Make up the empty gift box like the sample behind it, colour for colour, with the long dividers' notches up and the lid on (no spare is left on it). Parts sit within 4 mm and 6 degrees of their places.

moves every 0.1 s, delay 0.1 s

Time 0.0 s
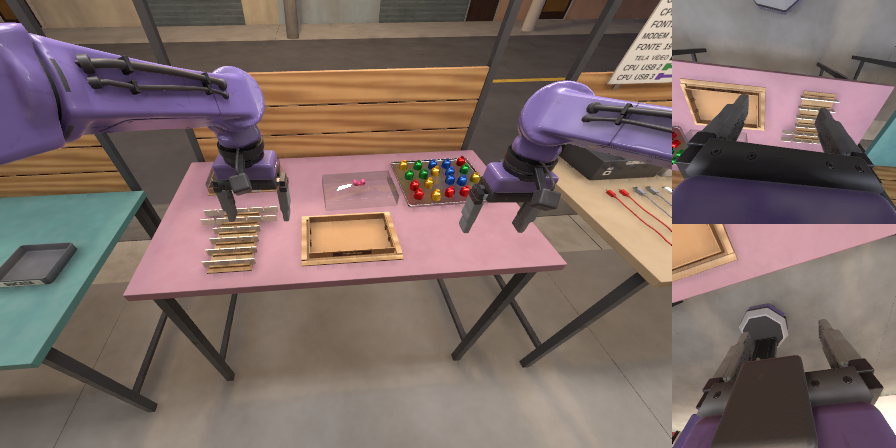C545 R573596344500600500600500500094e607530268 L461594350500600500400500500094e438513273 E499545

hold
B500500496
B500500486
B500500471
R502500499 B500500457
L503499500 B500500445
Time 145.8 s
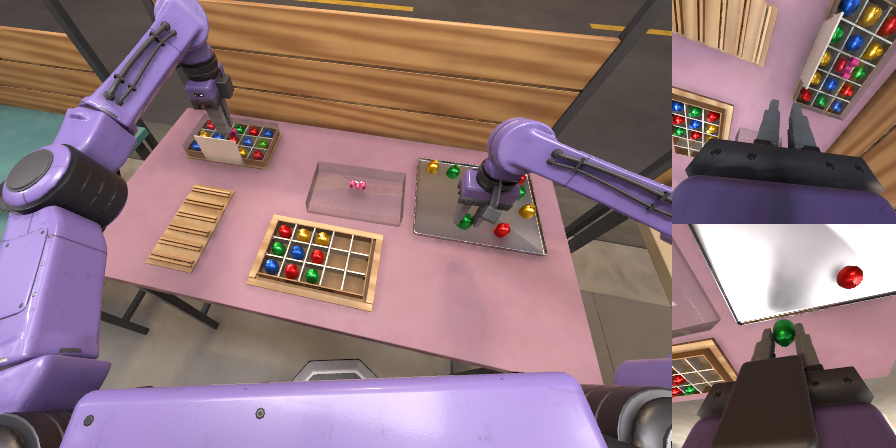C558 R565631335501600500598499478031e622570277 L433610387500600500505500600017e415568306 E498558

R433500495e470498542
R433500495e466498542
R434500494e463496540
R433500494e458495539
R433501495e454498537
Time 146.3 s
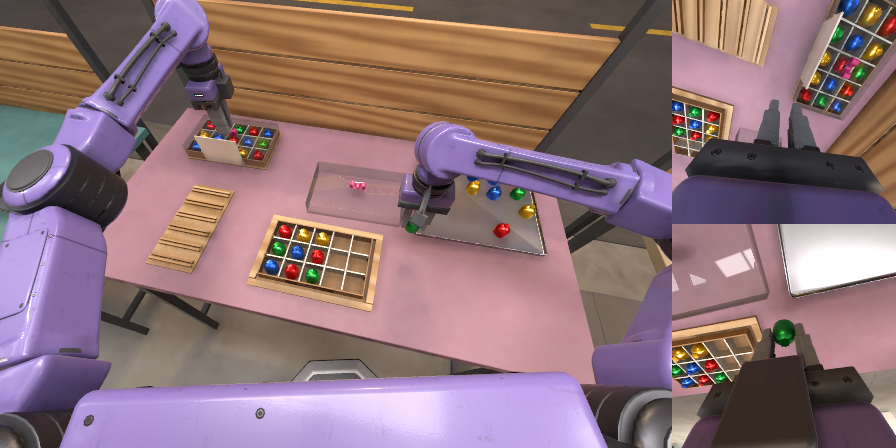C558 R535632333501600499598499478031e607569295 L433610387500600500505500600017e415568306 E498558

R433502495e451497534
R434506496e450500530
R438511495e448505526
R453522496
R471531498
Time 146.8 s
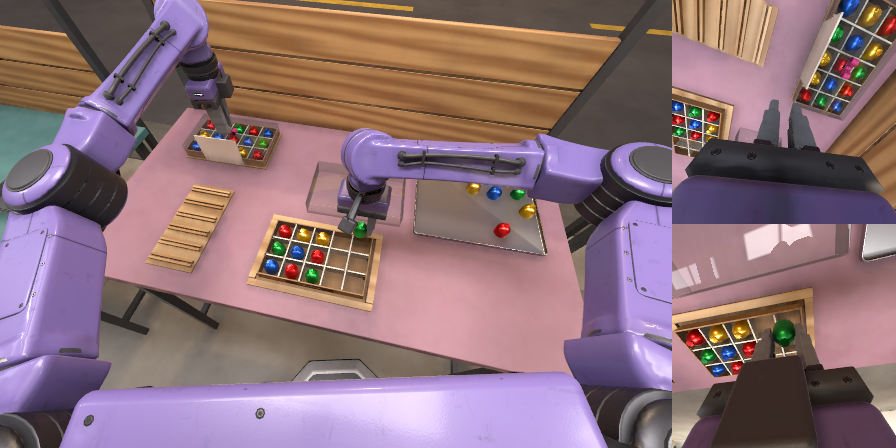C558 R507634330501600499598499478031e585569309 L433610387500600500505500600017e415568306 E498558

R488531500
R497525501
R500514501e499510500
Re502508499
hold
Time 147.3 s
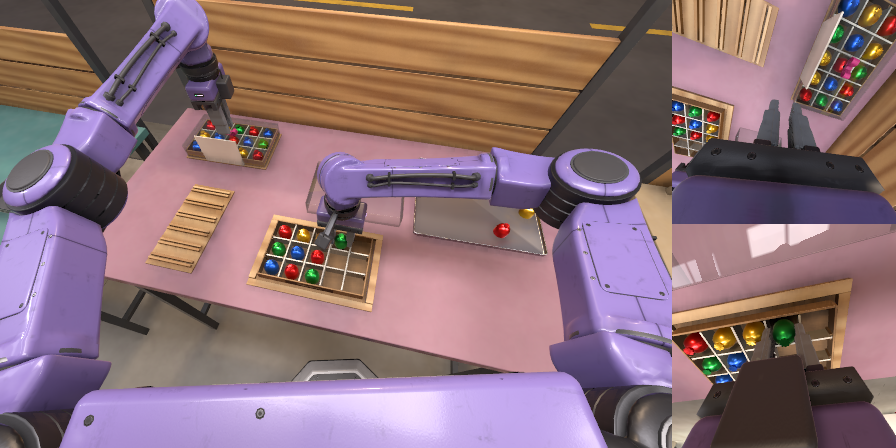C558 R501645330500600500598500478031e581575310 L433610387500600500505500600017e415568306 E498558

hold
hold
R501500500500500500510
R500500500500500500506
hold
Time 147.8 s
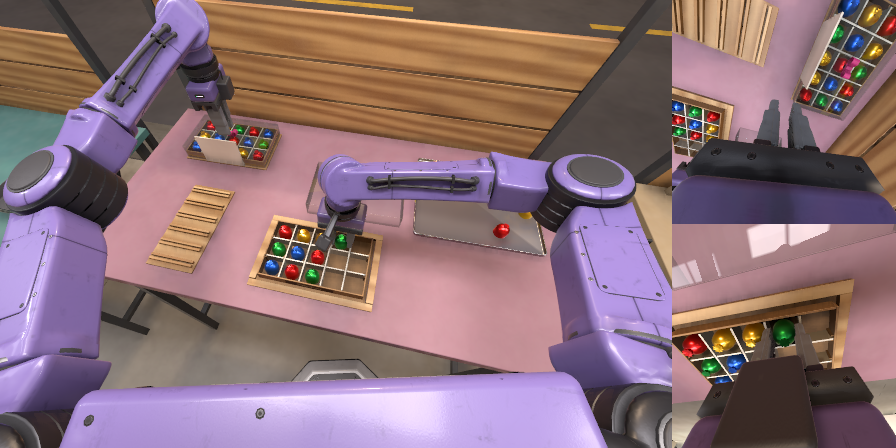C558 R501646330500600500598500478039e581576310 L433611387500600500505500600017e415568306 E498558

hold
R501498500
R503487501
R509475503500500500505
R526471509e524484491
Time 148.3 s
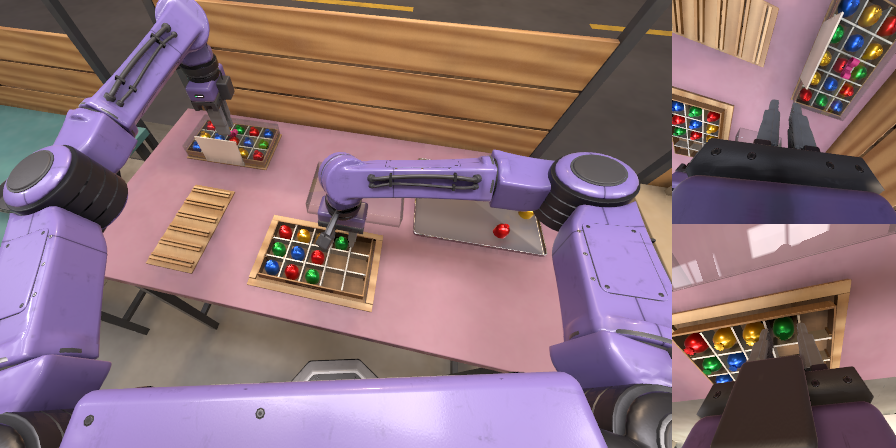C558 R502642330500600500598500478037e583573309 L433611387500600500505500600017e415568306 E498558

R544475516e537490485
R558484521e545497479
R563491523e544498476
R565497523e542501474
R564499523e536503475
